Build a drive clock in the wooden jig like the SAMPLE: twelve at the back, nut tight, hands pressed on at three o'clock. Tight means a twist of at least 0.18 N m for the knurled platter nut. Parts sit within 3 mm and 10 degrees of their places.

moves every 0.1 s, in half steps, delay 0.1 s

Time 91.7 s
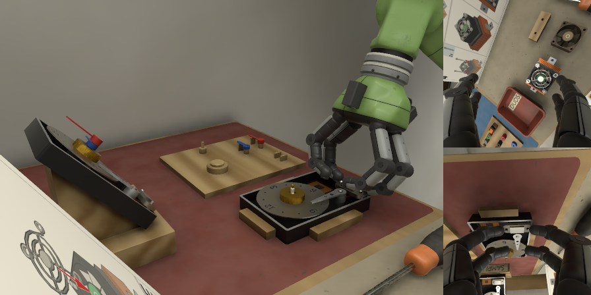C522 R538560363467591477553497415037t518474631i518526632m482520630r482479630e624535404 L577531279461590480547538580126t518574647i518426647m482426647r482574647e654524319

Rr500501500
Rt500501500i500498500m500499500r500501500
Rt500499500i500501500m500500499r500500499
R504496501i500502500m500501500r500498500
Rt500497500i500503500m500503500r500497500
R502490500t500495500i500505500m500508501r500493501
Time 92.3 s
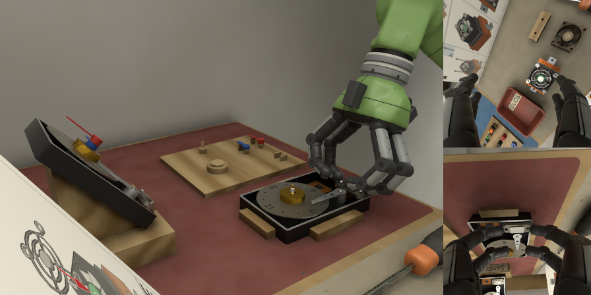C522 R539559363467591477553497415038t518473632i518527632m482521629r482479629e624535404 L577531279461590480547538580126t518574647i518426647m482426647r482574647e654524319

R502486500t500496499i500505499m500509501r500491501
R502482500i500502499
R504484501
R502488500m500502500
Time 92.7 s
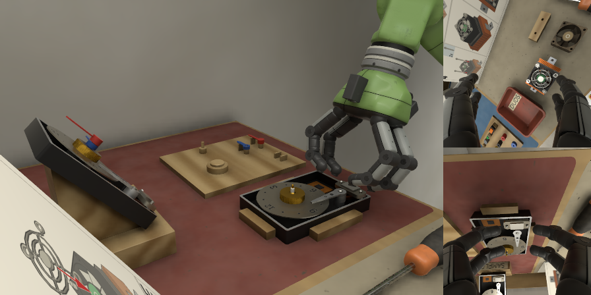C522 R539557363467591476553497415047t518469631i518532631m482529630r482471630e623534404 L577531279461590480547538580126t518574647i518426647m482426647r482574647e654524319

R502492500t500501500
hold
hold
hold
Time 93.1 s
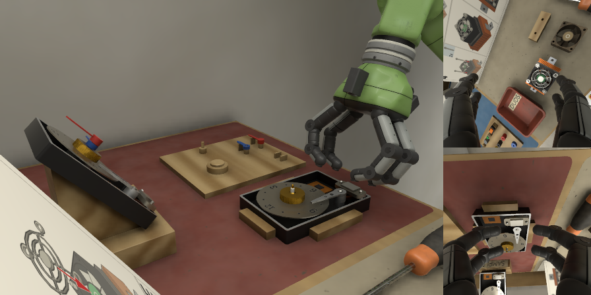C522 R539556363467591477553497415046t518469631i518531631m482531630r482469630e623534404 L577531279461590480547538580126t518574647i518426647m482426647r482574647e654524319

R496476510500508500500t500504500i500497500m500497500r500503500
R488458520500518500500t500506500i500495500m500495500r500505500
R483462529500530500500i500495500e485484495
R482482535500536500500t500504500i500495500m500495500r500505500e489490496
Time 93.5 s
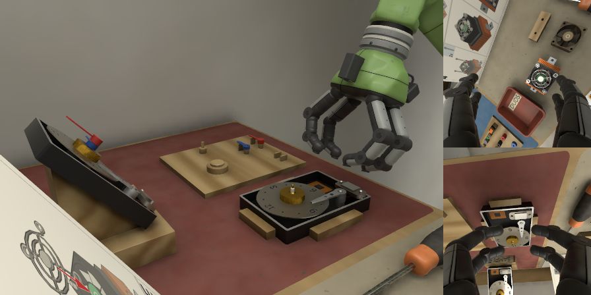C522 R537551365465591479545497411039t518474631i518528631m482527630r482473630e621533403 L577531279461590480547538580126t518574647i518426647m482426647r482574647e654524319

R479494539502540500500t500500499i500497498m500497499r500503499e488496498
R477500539502540500500t500506497i500488494m500488495r500512495e487500496
R475498538502538500500t500501500i500498500m500499500r500501500e485500495
R477498539502538502500t500504499i500492498m500492498r500508498e483500495
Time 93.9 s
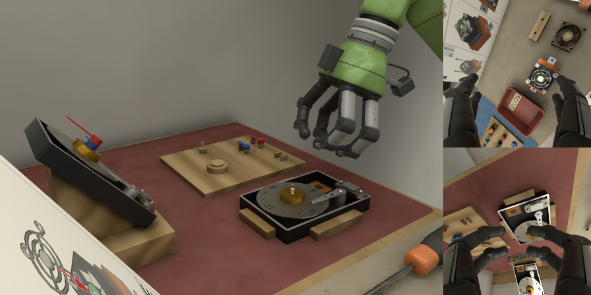C522 R531550373461592490519497402026t518478629i518520628m482520628r482480628e619531403 L577531279461590480547538580126t518574647i518426647m482426647r482574647e654523319

R477498539502540502500t500498502i500504503m500505503r500495503e483500495
R477498539502540500500e479498494
R477496539502540500500e477496494
R477498539502538500500e475496494
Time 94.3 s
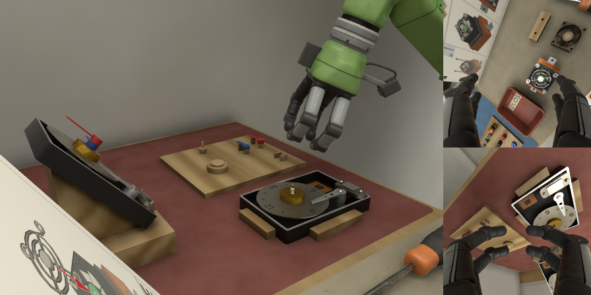C522 R526549382460592502491498400029t518477631i518522630m482522630r482478630e615531402 L577531279461590480547538580126t518574647i518426647m482426647r482574647e654524319

R475498538500538502500e472494495
R475498538500540502500e470494495
R477498539502540500500e468492495
R477498539502540500500e466492494
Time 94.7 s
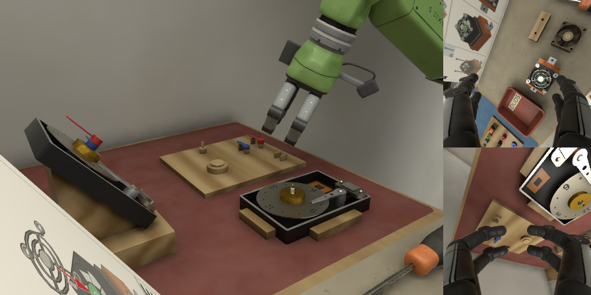C522 R520550390462591513463498407030t518477631i518523630m482524631r482476631e610530401 L577531279461590480547538580126t518574647i518426647m482426647r482574647e654524319

R477498541502538500500e465490494
R475498540502538500500e462490495
R475496538502538500500e460488495
R475496538500540500500e460486497
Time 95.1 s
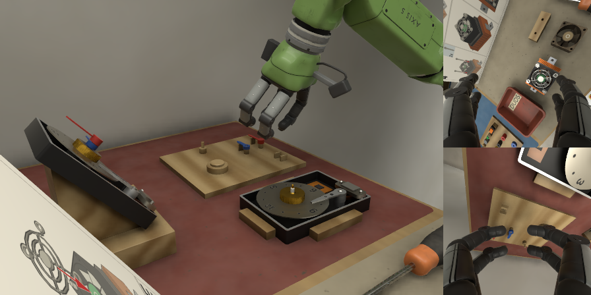C522 R515550399468591525439500421030t518477631i518523630m482524631r482476631e603528400 L577531279461590480547538580126t518574647i518426647m482426647r482574647e654523319

R477498539500540500500e458486499
R477500539502538500500e458486499
R478502535502538500500e460486499
R480508531502536502500e464490500
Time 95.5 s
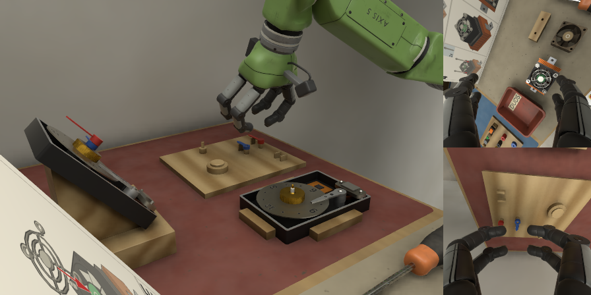C522 R510550407476591533419500441030t518477631i518523630m482524631r482476631e594526400 L577531279461590480547538580126t518574647i518426647m482426647r482574647e654524319

R488522524500526502500e477500502
R493530517500512500500
R499526508
R501514504
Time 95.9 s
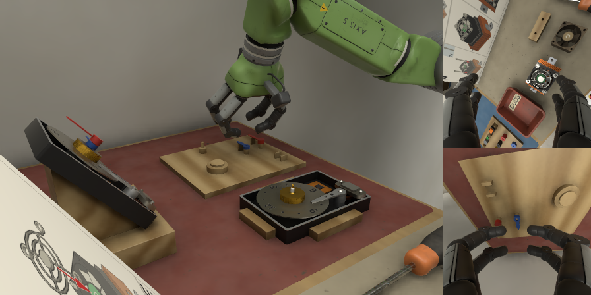C522 R507555411482591537411501455030t518477631i518523630m482524631r482476631e589525400 L577531279461590480547538580126t518574647i518426647m482426647r482574647e654524319

R502504500
R502500500
hold
hold
R502508500t500507500i500495500m500495500r500505500
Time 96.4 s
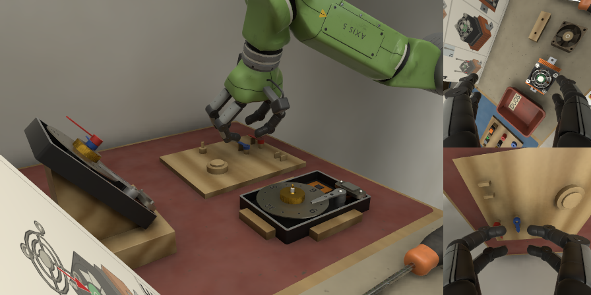C522 R506556411482591537411500454030t518477631i518523630m482524631r482476631e590526400 L577531279461590480547538580126t518574647i518426647m482426647r482574647e654524319

R502518498
R502518498i500495500m500495500r500505500
R502512498500500502500i500495500m500495500r500505500
R502508500t500501500i500495500m500495500r500505500
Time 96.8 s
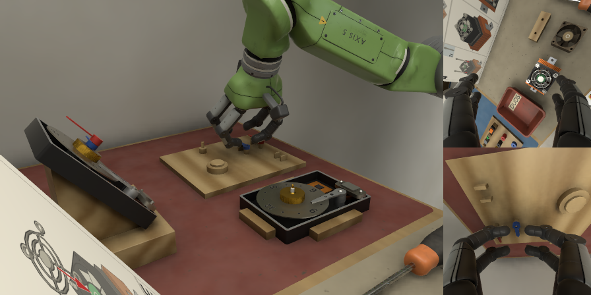C522 R506559411482591537411501454020t518483631i518519630m482519631r482481631e590527400 L577531279461590480547538580126t518574647i518426647m482426647r482574647e654524319

Rt500502500i500495500m500495500r500505500
Rt500503500i500495500m500495500r500505500
Rt500503500i500496500m500495500r500505500
Rt500504500i500497500
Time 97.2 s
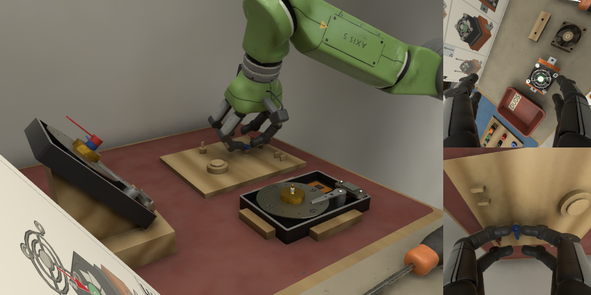C522 R506561411481591537411500454012t518485631i518513630m482514631r482486631e591528400 L577531279461590480547538580126t518574647i518426647m482426647r482574647e654524319

Rt500499500i500499500m500499500r500501500
Rt500502498i500496498m500497498r500504498
Rt500503498i500494497m500495497r500505497
R504496501t500504498i500494497m500494497r500506497
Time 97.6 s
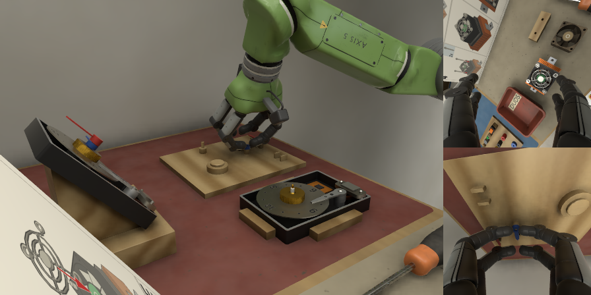C522 R506561411481591536411500454008t518487630i518510630m482510630r482491630e591528400 L577531279461590480547538580126t518574647i518426647m482426647r482574647e654524319

R504490501i500493497
R502482500t500505498m500496499r500503499
R502476500m500497499
R502474500
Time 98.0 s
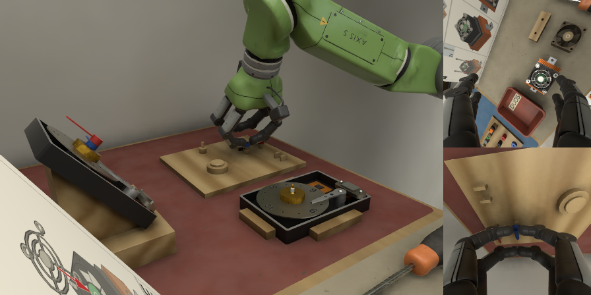C522 R506559411481591536411500454007t518487631i518510631m482506629r482494629e590528400 L577531279461590480547538580126t518574647i518426647m482426647r482574647e654524319

R504476501t500504497m500498499r500502499
R504482501t500503498i500495497m500499500r500501500
R502490500i500496498m500500501r500500501
Rt500502499m500501501
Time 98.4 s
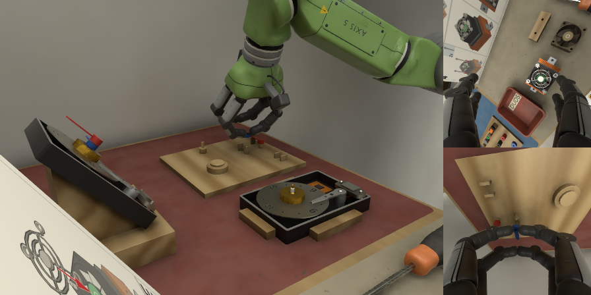C522 R506555411481591536411500454007t518487631i518510631m482506629r482493629e590526400 L577531279461590480547538580126t518574647i518426647m482426647r482574647e654524319

Ri500497498r500499500
Ri500497499m500501500r500499500
Rt500501499i500498499m500501500
R505494495
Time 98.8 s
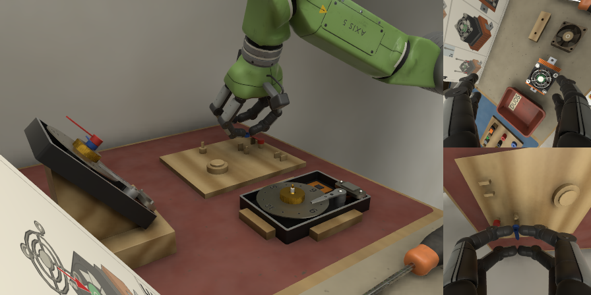C522 R506555411481591536411500454007t518487631i518510631m482508630r482492630e589526400 L577531279461590480547538580126t518574647i518426647m482426647r482574647e654524319

R512482468
R521472435500502500500t500502498i500496498m500499499r500501499
R527478411t500503499m500498499r500502499
R529492402i500495497
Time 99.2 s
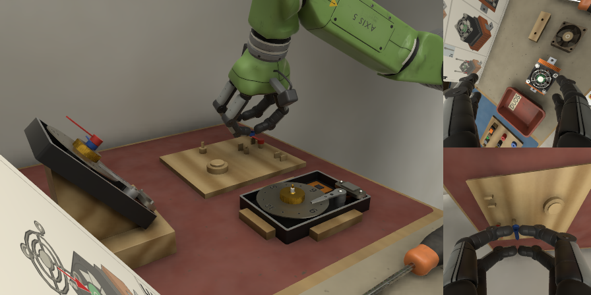C522 R509551402481591537411499455007t518487631i518510631m482508629r482492629e590524398 L577531279461590479547538580126t518574647i518426647m482426647r482574647e654524319

R530498400t500504498i500494497m500497499r500503499
R530498400m500498499r500502499
R530498400t500503498i500495498m500499500r500501500e503478462 Le498498502
R529500402498502498500i500496498e499474461
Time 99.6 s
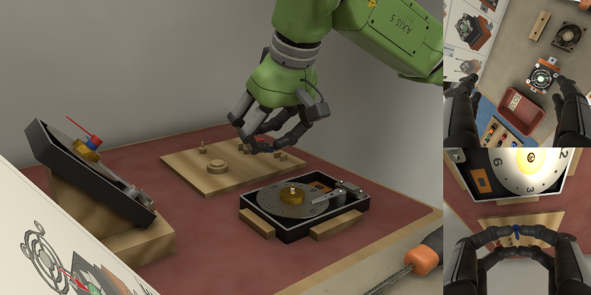C522 R514551381481591537411500455007t518487631i518510631m482507629r482493629e591522390 L577531279461590480547538580126t518574647i518426647m482426647r482574647e654524319

R527504411t500502499m500501500r500499500e498480463
R523508427i500497498r500499500e501484470 Le500500500
R516510456t500501499m500501500e501492482
R507506485e501498494
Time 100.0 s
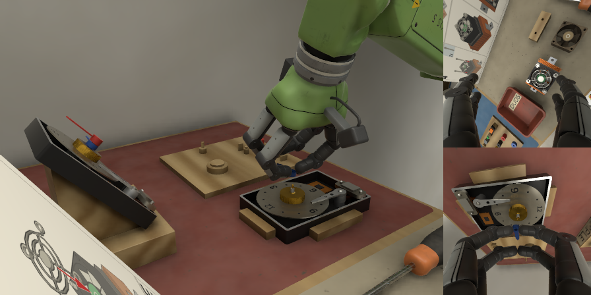C522 R519553364483591537410501456007t518487631i518510631m482508629r482492629e592518383 L577531279461590479547538580126t518574647i518426647m482426647r482574647e654523319

R502502500t500502499
R502502502i500496498m500499500r500501500
Rt500503498i500495497m500498499r500502499
Rt500504498m500497499r500503499
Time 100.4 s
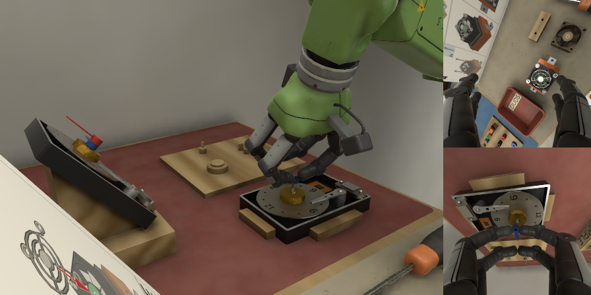C522 R519554363483591537410501456007t518487631i518510631m482508630r482492629e592517382 L577531279461590479547538579126t518574647i518426647m482426647r482574647e654524319

Rr500502499
Ri500495498
Rm500499500r500501500
Rt500503498i500496498
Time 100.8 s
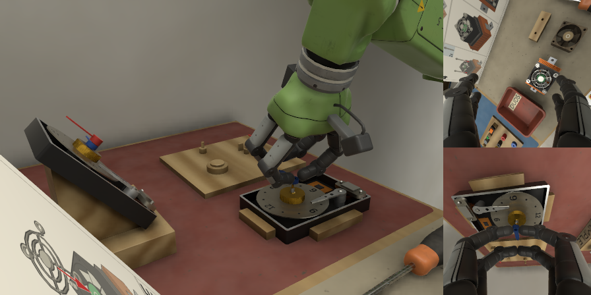C522 R519554363483591537410501456007t518487631i518510631m482507629r482493629e592518382 L577531279461590480547538580126t518574647i518426647m482426647r482574647e654524319

Rt500502499i500496498m500501500r500500501
Rr500499500
Ri500497498
hold
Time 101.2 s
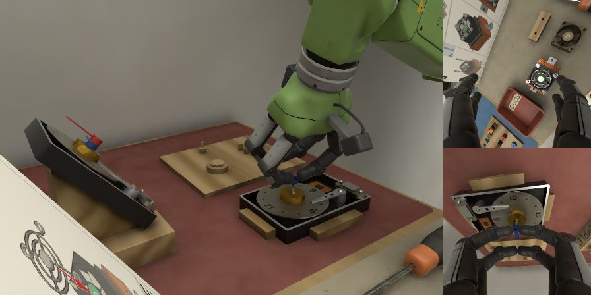C522 R519554363483591536410501456007t518487631i518510631m482508630r482493630e592518382 L577531279461590480547538580126t518574647i518426647m482426647r482574647e654524319

hold
R502500500497498504500
R502500498495498505500i500496498m500499500r500501500
R502502498
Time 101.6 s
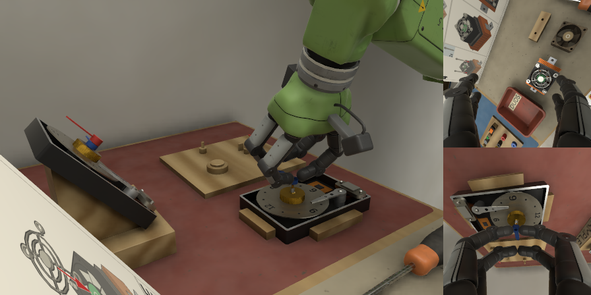C522 R519554363481592535411499455007t518487631i518510631m482508630r482492630e592518382 L577531279461590480547538580126t518574647i518426647m482426647r482574647e654524319

R502502500498500500500
R502502500
R504504501
R504506501
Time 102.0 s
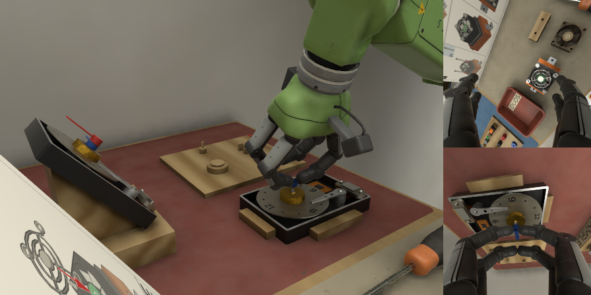C522 R519555363481592534411498455007t518487631i518510631m482507630r482493630e593519383 L577531279461590480547538580126t518574647i518426647m482426647r482574647e654524319

R504506501i500497499m500501500r500499500
R502506500
R502504500
R502504500
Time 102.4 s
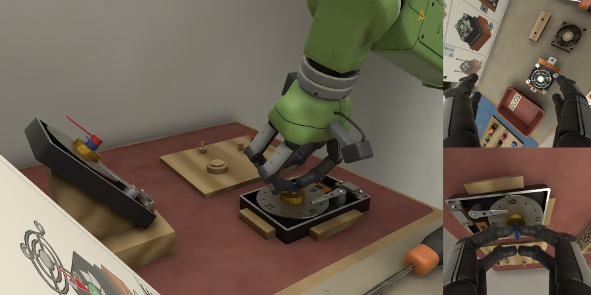C522 R519556363481592534411498455007t518487631i518510631m482508630r482492630e593520383 L577531279461590480547538580126t518574647i518426647m482426647r482574647e654524319

R504504501m500499500r500501500
R504502501i500496498
hold
hold
R502504500t500507497i500489494m500492496r500508496
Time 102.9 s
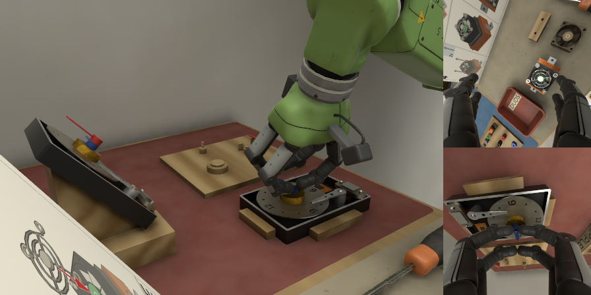C522 R519557363481592534411498455007t518487631i518510631m482508630r482492630e593521383 L577531279461590480547538580126t518574647i518426647m482426647r482574647e654524319

R502508502t500513491i500480486m500483488r500517488
R502514502t500520486i500472477m500476480r500524480
R501518504i500471476r500524480
R501522504
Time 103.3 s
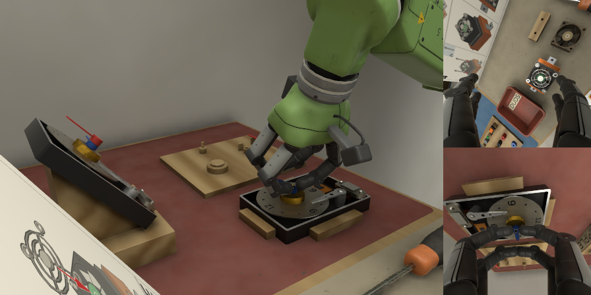C522 R519557363480592534411497455007t518488630i518511631m482505628r482495628e593521383 L577530279461590480547538579126t518574647i518426647m482426647r482574647e654524319

R501524504
R501524504t500520486i500471478
hold
R502514502
R502506502
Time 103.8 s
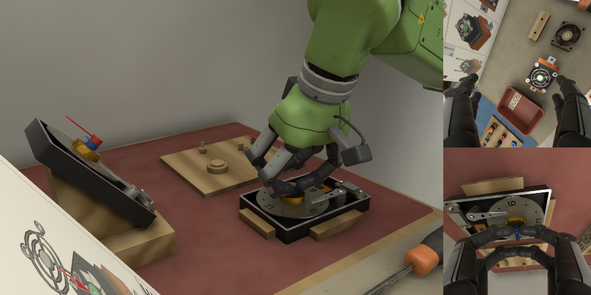C522 R519558363480592533411497455007t518488630i518511630m482505628r482495628e593522383 L578530279461590480547538579126t518574647i518426647m482426647r482574647e654523319

R504500501
R504496501
R504496501
R504496501
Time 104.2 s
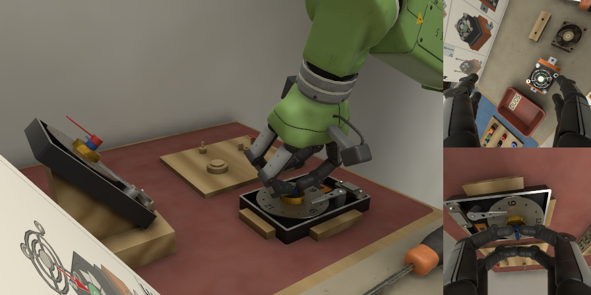C522 R519557363481592534411498455007t518488631i518510631m482505628r482495628e593521383 L577531279461590480547538580126t518574647i518426647m482426647r482574647e654524319

Ri500471476
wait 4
R504496501
hold
hold
Rt500516489i500476483m500482487r500518487
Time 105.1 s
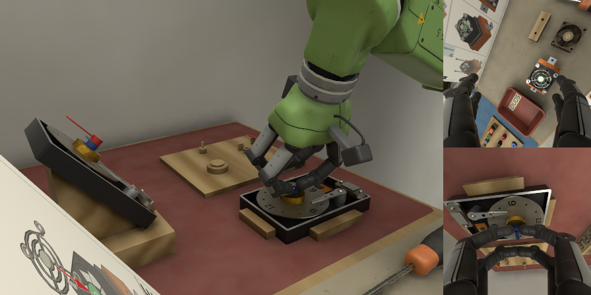C522 R519557363481592534411498455007t518488632i518511632m482505628r482495629e593521383 L577531279461590480547538580126t518574647i518426647m482426647r482574647e654524319

Rt500506496i500491495m500493496r500507496
Rt500499500i500501500m500500501r500500501
Rt500498500m500501500r500499500
Rt500497500i500502500m500502500r500499500
Rt500497500i500504500m500504499r500496499
Rt500495499i500506499m500508500r500491500
Rt500497499m500508501r500491501
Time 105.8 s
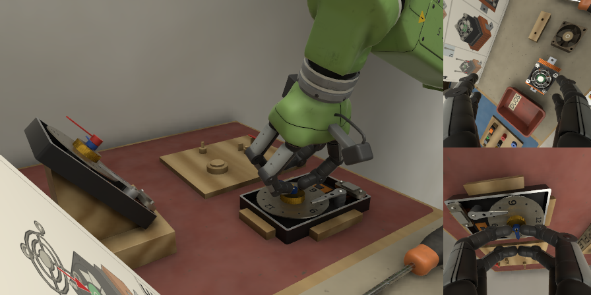C522 R519557363481592534411498455011t518485631i518512632m482508629r482492629e593521383 L577531279461590480547538580126t518574647i518426647m482426647r482574647e654524319

hold
Rm500504501
Rt500501500m500502501
hold
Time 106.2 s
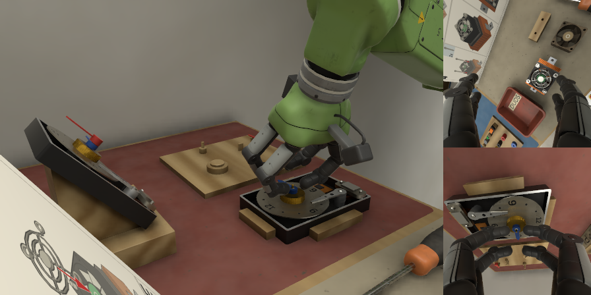C522 R519557363481592534411498455019t518482630i518517631m482516630r482484630e593521383 L577531279461590480547538580126t518574647i518426647m482426647r482574647e654524319

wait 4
R502492500t500494500i500505500m500506500r500494500
R504486501t500493500i500506500m500507500r500493500
R504478501
R503476507i500503500
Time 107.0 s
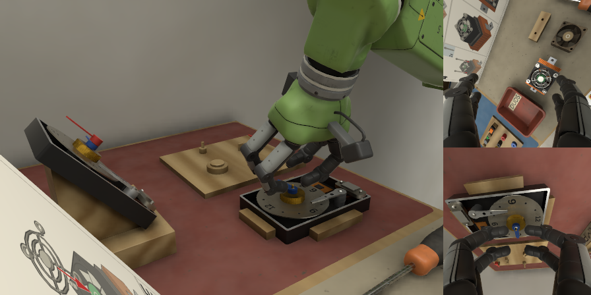C522 R519556363481592534411498455026t518479631i518520631m482521630r482480630e593520383 L577531279461590480547538580126t518574647i518426647m482426647r482574647e654524319

R498470536500498500500
R496468568500496500500
R494476592502496500500
R492490602502496500500
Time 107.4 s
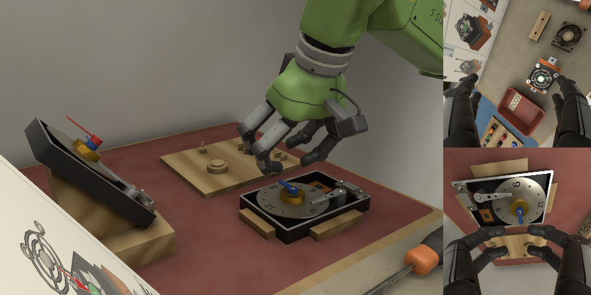C522 R518550370480592533411498454031t518476631i518523631m482524630r482477630e594518386 L577531279461590480547538580126t518574647i518426647m482426647r482574647e654524319

R492498606502494498500
R492500606
R492498604504496501500
R492498604504496501500
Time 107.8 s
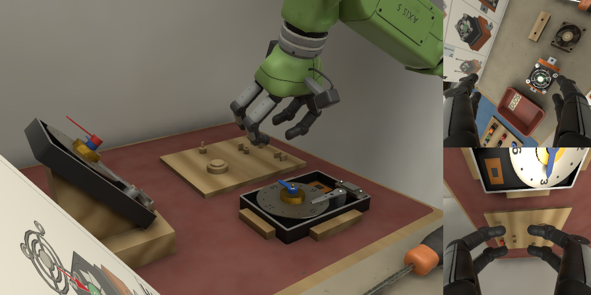C522 R516549391480592533413499451031t518476631i518523631m482524630r482477630e596521395 L577531279461590480547538580126t518574647i518426647m482426647r482574647e654524319

R492502604504494501500e504506533
R493506600
R496520570502496500500
R499532538
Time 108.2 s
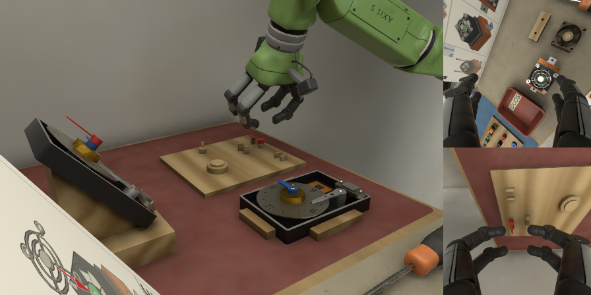C522 R514550413478592534415499448031t518476631i518523631m482524630r482477630e598523402 L577531279461590480547538579126t518574647i518426647m482426647r482574647e654523319

R500528514
R501514504
R502504500
R504500501
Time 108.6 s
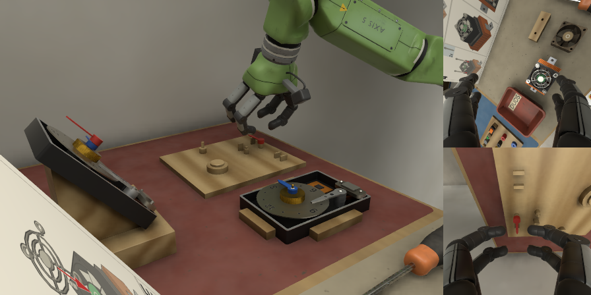C522 R513556418478591534415500447031t518476631i518523631m482524630r482477630e599526403 L577531279461590480547538580126t518574647i518426647m482426647r482574647e654523319

hold
hold
hold
R502508498t500505500i500497500m500497500r500502500
